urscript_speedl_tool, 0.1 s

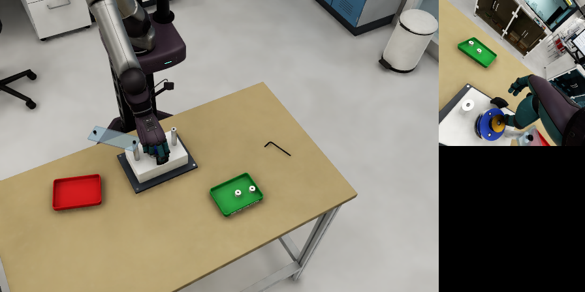R -134 1114 807, -1 100 0, 49 0 -87, 49, tips 10 15 124, 24 79 125, 7 80 126, -10 41 66, -22 40 59. Base. Camera 1255, 4 80 60, 100 -5 0

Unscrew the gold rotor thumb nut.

speedl(in_tool([0.052, -0.047, -0.003, 0.00, 0.00, 0.00]), a=5)
rq_move(128)
set_thumb([0.018, 0.005, -0.001])
set_index([0.000, 0.000, 0.000])
set_middle([0.000, 0.000, 0.000])
set_ring([0.000, 0.000, 0.000])
set_little([0.000, 0.000, 0.000])
set_base([0.000, 0.000, 0.00])
